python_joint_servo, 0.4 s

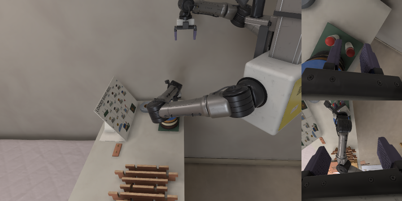R joints 114 7 -85 67 -68 103 -75, 546 29 574, 0 7 -100, -66 -75 -5, 94. L joints 66 30 -88 89 49 -58 -135, 609 101 134, 44 -19 -88, -39 -92 0, 39. Torso joints 455. Base. Camera -307 816 987, 70 -41 -59, -57 -81 -12
right.servo_j([1.991, 0.117, -1.491, 1.161, -1.193, 1.789, -1.308])
right.gripper.move(0.094)
left.servo_j([1.143, 0.528, -1.528, 1.557, 0.848, -1.013, -2.356])
left.gripper.move(0.039)
torso.move(0.455)
base.move(0.000, 0.000, 0.000)

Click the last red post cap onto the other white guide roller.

left.servo_j([1.214, 0.641, -1.496, 1.797, 0.890, -1.145, -2.290])
